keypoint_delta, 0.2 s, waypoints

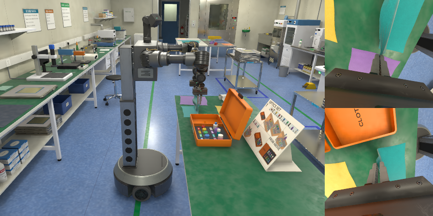R 298 666 1843, 0 100 0, -100 0 1, 7. L 296 664 2062, 1 100 0, -100 1 0, 2. Base. Camera 784, 0 36 93, 100 -1 0

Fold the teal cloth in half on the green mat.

R479500500496500499505500499 L480501500504500501495500501 B500500500
